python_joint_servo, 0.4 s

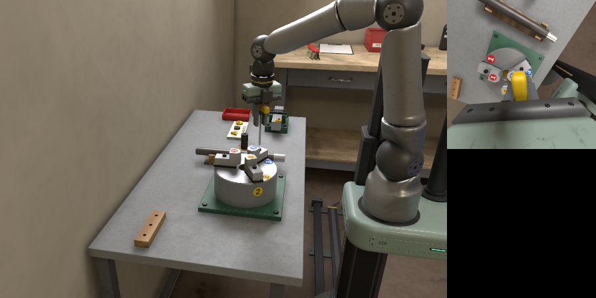R joints 57 7 -55 112 6 63 -145, -86 -388 234, -2 -1 -100, -52 85 0, 17. Torso joints 418. Base. Camera 1021 -273 677, -88 -18 -44, -20 98 0
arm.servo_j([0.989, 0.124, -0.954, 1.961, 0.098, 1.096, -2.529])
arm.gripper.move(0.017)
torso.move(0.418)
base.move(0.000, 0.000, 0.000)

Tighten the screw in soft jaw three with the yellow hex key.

arm.servo_j([0.996, 0.135, -0.953, 1.969, 0.109, 1.082, -2.541])
arm.gripper.move(0.000)
